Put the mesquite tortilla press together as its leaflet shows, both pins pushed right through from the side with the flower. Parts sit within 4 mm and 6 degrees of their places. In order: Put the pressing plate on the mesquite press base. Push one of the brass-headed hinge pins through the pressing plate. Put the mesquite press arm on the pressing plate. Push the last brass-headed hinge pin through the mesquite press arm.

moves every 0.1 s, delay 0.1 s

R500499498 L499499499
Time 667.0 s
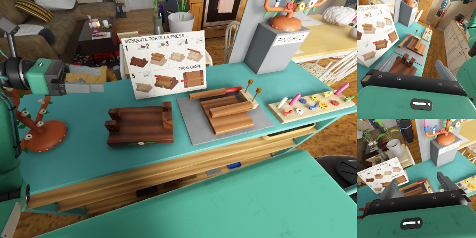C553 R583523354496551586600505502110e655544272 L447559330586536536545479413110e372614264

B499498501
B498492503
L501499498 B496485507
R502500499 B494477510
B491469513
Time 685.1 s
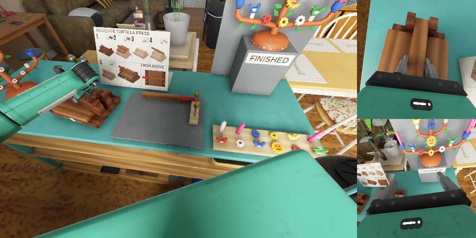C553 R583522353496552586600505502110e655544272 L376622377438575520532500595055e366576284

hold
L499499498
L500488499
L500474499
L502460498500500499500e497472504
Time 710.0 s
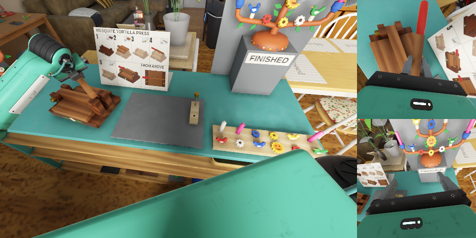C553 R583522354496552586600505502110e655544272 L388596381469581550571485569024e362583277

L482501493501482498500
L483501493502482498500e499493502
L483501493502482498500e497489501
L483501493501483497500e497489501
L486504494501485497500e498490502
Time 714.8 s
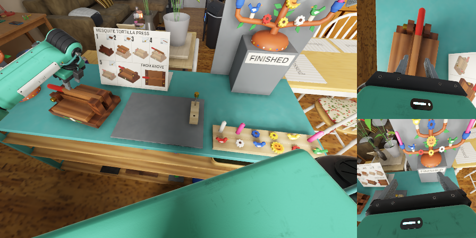C553 R583522354496552586600505502110e655544272 L382601377454588514530500595045e366568286

L558499495500494482500e511486513
L559500494500494482500e510491510
L558500494499494482500e513499512
L558500495499494482500e515509512
L558501495500493482500
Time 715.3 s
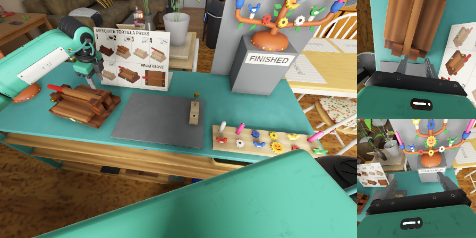C553 R583523354496552586600505502110e655544272 L413599374482598510518493598045e372562292

L558501495500493482500
L558500495500494482500
L558500495500494482500
L558500495500494482500
L558500495500494482500
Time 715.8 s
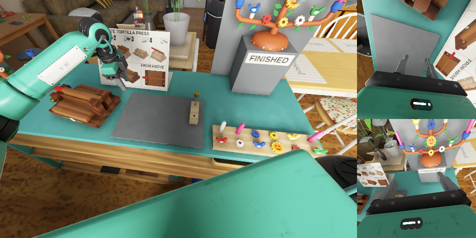C553 R583523354496552586600505502110e655544272 L446599372514599510503490599045e380570298

L558500496500494482500
L557500496500494482500e522528506
L557501495501494482500e525532505
L558502495501494482500
L557501496500494482500
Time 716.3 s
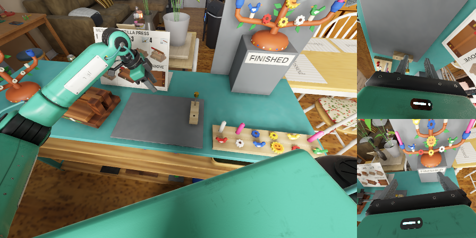C553 R582522354496552586600505502110e655544272 L474599370541590512489492599045e391583302

L556501496500494482500
L554501496500494483500
L549501497500495485500
L539501497501496488500
L525500498501497491500
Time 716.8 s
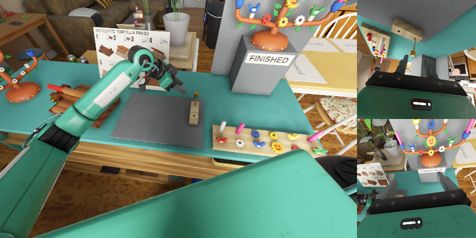C553 R582522354496552586600505502110e655544272 L508601368568571518475499597045e405597303

L511499498
hold
hold
hold
L507506500
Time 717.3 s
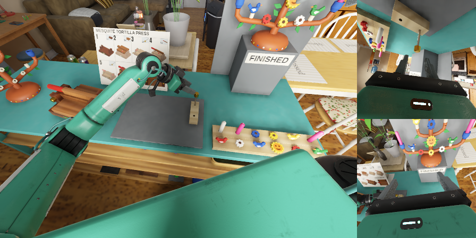C553 R582523354496552586600505502110e655544273 L515601368573566521473500596045e408600302

L513513502
L515515503
L513513503
L510511502
L507509501
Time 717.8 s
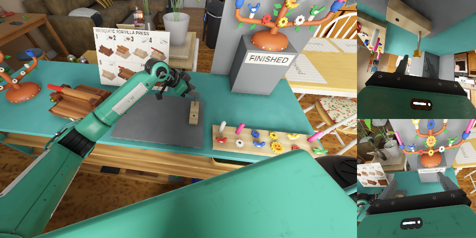C553 R582523354496552586600505502110e655544272 L521607370573566520473500596045e413602302

L504505500
hold
hold
L499499498500500500460
L499499498500500500460
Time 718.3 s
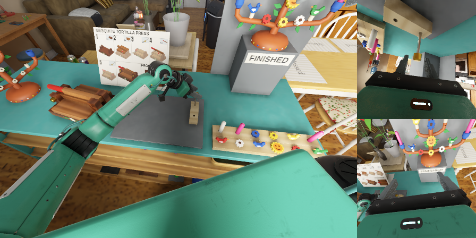C553 R582523354496552586600505502110e655544273 L523610370573566521473500596045e415603302

L499499498500500500468
L499499499
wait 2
L500485499
L499469498
L495455496502501501500
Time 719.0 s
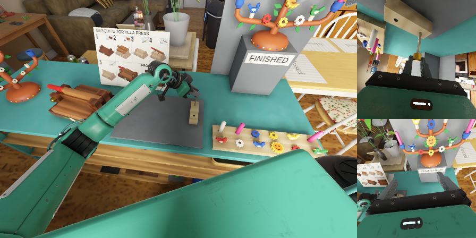C553 R582523354496552586600505502110e655544272 L523608370573566520473500596021e415602303

L488452494504503502500
L475465489508507504500
L464483484511510507500
L459495483513512508500
L460500483513512508500
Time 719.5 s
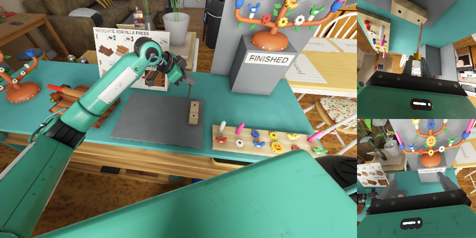C553 R582523353496551586600505502110e654544273 L513590366570568522482488598021e406592305

L460502483513512508500
L459502482513512508500
L459502482513512508500
L459502483513512508500
L460502483513512508500
